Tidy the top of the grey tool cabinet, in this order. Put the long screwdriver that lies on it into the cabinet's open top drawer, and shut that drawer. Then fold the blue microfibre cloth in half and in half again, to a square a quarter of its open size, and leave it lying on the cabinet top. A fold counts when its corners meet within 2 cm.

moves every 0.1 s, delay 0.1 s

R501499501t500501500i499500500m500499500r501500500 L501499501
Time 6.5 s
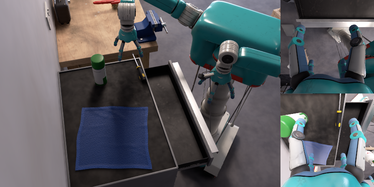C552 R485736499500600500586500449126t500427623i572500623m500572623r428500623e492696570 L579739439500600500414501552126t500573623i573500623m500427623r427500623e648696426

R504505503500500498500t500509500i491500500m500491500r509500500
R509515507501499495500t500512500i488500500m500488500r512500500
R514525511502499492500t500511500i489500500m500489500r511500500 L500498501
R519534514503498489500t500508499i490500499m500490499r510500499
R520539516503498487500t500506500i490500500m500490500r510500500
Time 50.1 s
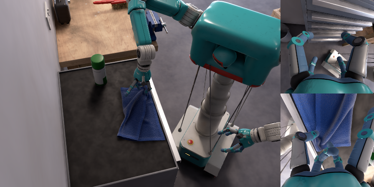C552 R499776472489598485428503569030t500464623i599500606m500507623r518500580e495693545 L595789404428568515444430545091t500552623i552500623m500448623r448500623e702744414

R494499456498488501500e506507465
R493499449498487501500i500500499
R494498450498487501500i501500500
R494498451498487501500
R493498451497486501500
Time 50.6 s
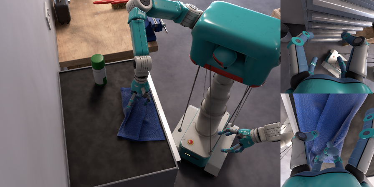C552 R496776450492598480414504551030t500464623i596500608m500507623r518500580e498698529 L595789404428568515444430545091t500552623i552500623m500448623r448500623e703744414

R493499451497486501500
R493499452497487502500
R494498455497488502500
R495497462498490501500
R495498473498493501500i500500499
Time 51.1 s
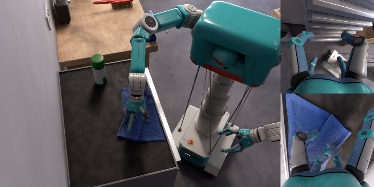C552 R493776423496597474404504527030t500464623i599500606m500507623r518500580e505713508 L595789404428568515444430545091t500552623i552500623m500448623r448500623e703744414

R496498484498496501500
R498498494i500500499
Ri501500499
hold
hold
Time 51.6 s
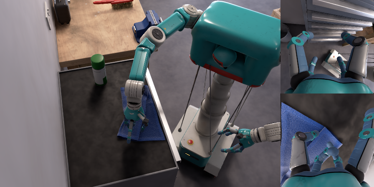C552 R491776415498596472402504520030t500464623i597500607m500507623r518500580e512721499 L595789404428568515444430545091t500552623i552500623m500448623r448500623e703744414

hold
Ri501500499
R501497502
hold
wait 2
R501509500501501501500
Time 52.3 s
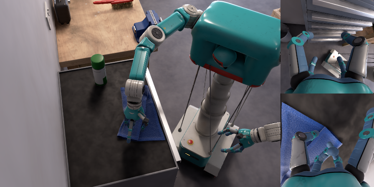C552 R492776415498596472402504520030t500464623i597500607m500507623r518500580e512720500 L595789404428568515444430545091t500552623i552500623m500448623r448500623e703744414

R503519499501502502500
R503521499501502501500e504508496
R501517500
R501508500
R501502501
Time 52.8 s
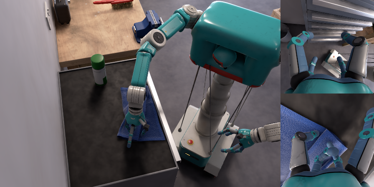C552 R492785414496596474403502523030t500464623i597500607m500507623r518500580e513724498 L595789404428568515444430545091t500552623i552500623m500448623r448500623e703744413

hold
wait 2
R500500501
R500502501
R501503501
R501504501
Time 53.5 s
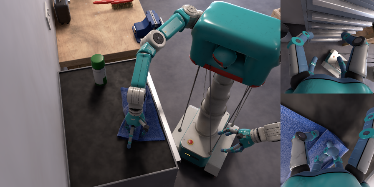C552 R492786414496596473403502523030t500464623i597500607m500507623r518500580e513725498 L595789404428568515444430545091t500552623i552500623m500448623r448500623e703744413

R500505501
R501497501
hold
hold
hold
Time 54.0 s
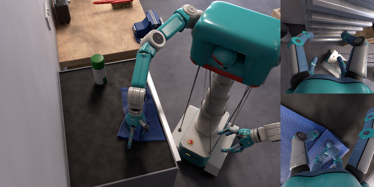C552 R492787414496596474403502523029t500464623i597500607m500506623r518500580e513725498 L595789404428568515444430545091t500552623i552500623m500448623r448500623e703744413

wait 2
R500499500t500511500
Rt500507503
Rt500509501
Rt500511500
Rt500514498
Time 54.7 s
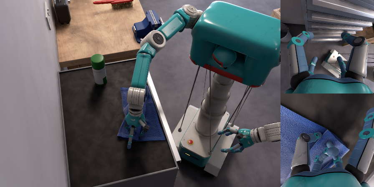C552 R492787414496596473403502523022t500471625i597500607m500506623r518500580e513725498 L595789404428568515444430545091t500552623i552500623m500448623r448500623e703744413

Rt500513497
Rt500514496
Rt500513495
Rt500513495
Rt500513494
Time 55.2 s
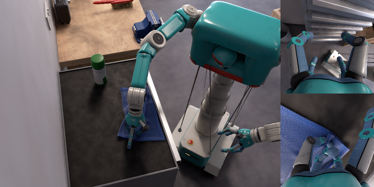C552 R492787414496596473403502523003t500491621i597500607m500507623r518500580e513725498 L595789404428568515444430545091t500552623i552500623m500448623r448500623e703744413

Rt500516490
Rt500513492
hold
Rt500508494
R500499501
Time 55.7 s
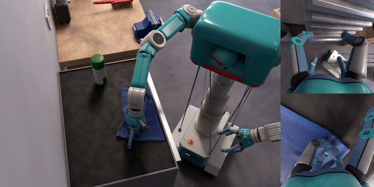C552 R492786414496596473403502523000t500501617i597500607m500513625r518500580e513725498 L595789404428568515444430545091t500552623i552500623m500448623r448500623e703744413

R502489501500499500500
R504476501501496500500
R509466500501494501500
R513462499501493501500m500495498
R520470498502490500500
